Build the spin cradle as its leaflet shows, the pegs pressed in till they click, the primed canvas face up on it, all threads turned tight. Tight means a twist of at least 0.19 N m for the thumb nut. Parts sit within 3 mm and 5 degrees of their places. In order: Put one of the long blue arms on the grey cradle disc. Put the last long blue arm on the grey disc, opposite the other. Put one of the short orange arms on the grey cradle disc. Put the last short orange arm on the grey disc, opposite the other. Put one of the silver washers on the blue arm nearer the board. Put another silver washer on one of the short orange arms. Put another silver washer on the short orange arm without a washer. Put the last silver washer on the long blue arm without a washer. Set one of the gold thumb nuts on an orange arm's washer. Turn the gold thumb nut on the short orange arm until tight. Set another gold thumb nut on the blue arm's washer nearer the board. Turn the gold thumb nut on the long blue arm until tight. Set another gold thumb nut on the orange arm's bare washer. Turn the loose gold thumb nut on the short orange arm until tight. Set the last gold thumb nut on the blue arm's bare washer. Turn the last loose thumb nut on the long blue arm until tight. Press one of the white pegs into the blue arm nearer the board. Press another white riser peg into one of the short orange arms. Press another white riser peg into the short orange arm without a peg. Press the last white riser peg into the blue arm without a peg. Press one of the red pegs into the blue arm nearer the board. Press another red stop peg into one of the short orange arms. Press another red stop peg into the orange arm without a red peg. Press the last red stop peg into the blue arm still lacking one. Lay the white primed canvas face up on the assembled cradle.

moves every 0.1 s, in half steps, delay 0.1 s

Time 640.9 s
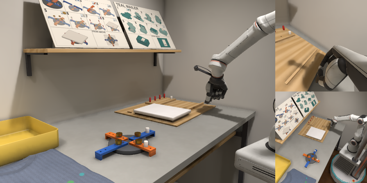C510 R610577583480597511555502584002t525549655i526581657m509564589r486561580l469559572e647462468

R553524559507516501500
R530528535
R511526515504504498500t500506497r500500499
R502512504
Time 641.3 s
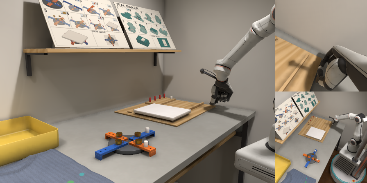C510 R620583594479597515562501579002t525549655i526581657m509564589r486561580l469559572e645463476

R499500503t500505497i500496499
Rt500503499i500498500m500500501r500500501
Rm500500503r500499502l501499502
R500500500m500499504r500499503l501499503
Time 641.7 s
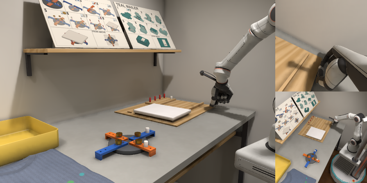C510 R620584594480597516562500578002t524549654i526581657m509564589r486561580l469559572e645463476

Rm500499504r500499503l501499503
hold
hold
hold
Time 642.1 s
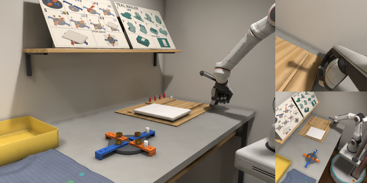C510 R620584594480597516562500578002t524549654i525582658m509562594r486560584l469558576e645463477

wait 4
R499500498
R499504498
R500508496
R502508495
R501506497
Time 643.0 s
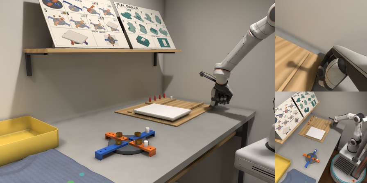C510 R619586594480597516562500578002t524549654i525582658m509562594r486560584l469558576e645464477

R502504499
R500504500
R500506500
R502498499
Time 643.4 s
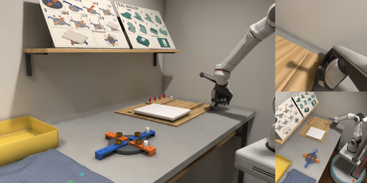C510 R620587594480597516562500578002t524549655i526581657m509562594r486560584l469558576e644464478

Rt501504498i501497499
R499498498m500501499r500500499l500500499
hold
hold
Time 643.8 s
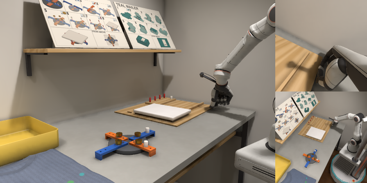C510 R619587594480597516562500578002t524549654i526581657m509563593r486560583l469558575e644464477

hold
Rt500503499i500497499m500500499r500500499
Rt500501500i500499500
Rt500499500i500501500m500500501r500500501
Rt500499500m500500501r500500501
Rt500498500i500502500
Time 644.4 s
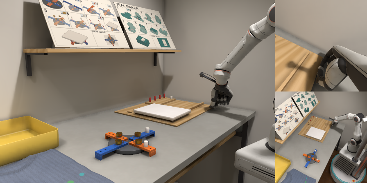C510 R620586594480597516562500578004t524548655i526582658m509563593r486560583l469558575e644464477

Ri500502500
Rt500498500
Rt500500499
Ri500501500
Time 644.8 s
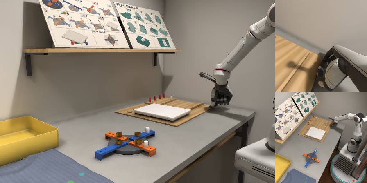C510 R620587594480597516562500578006t524546655i526584658m509563593r486560583l469558575e644464477

Rt500496500i499507499m500499504r500499503l500499502
R502496499i499506499m500499507l501498505
R502490499m500500508l500499505
R505484496t500499500m500500507r500500503l500500504
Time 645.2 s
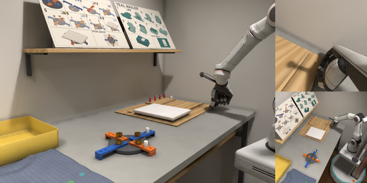C510 R620586594480597516562500578012t524543654i525590657m509562599r486559586l469556578e645464477

R513482489l500501504
R523482483r500500503l501500502
R524486482m500500502r499500503l501500502
R519492484r499500503
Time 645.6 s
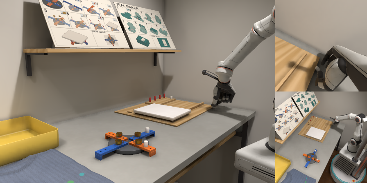C510 R623582591480597516562500578013t524542654i525591657m509562605r486559590l469556583e647462472

R509496491r500500503l501499502
Rr500499502
Rr500499502
hold
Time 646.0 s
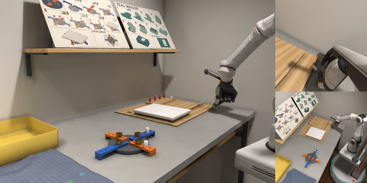C510 R625582590480597516562500578013t524542654i525591657m509562606r486558593l470555585e648462470

hold
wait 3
R502484499
R502468499
R499446503498500496500
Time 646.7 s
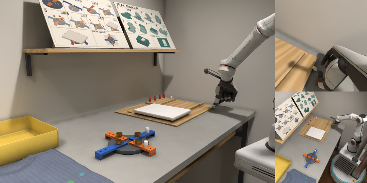C510 R625579590480597516562500578013t524542654i525591657m509562606r486557593l470555585e648462470

R495436504493500490500
R485446511481502478500
R479472517469504464500
R472488520464504457500
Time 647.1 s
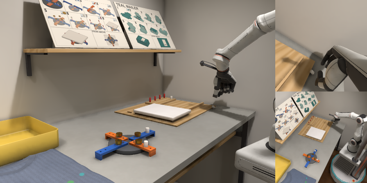C510 R623568591492599507563500577013t524542654i525591657m509562606r486557593l470555585e648462468

R474498519465504459500
R483514510469504464500
R495528503474502468500
R506532495484500481500
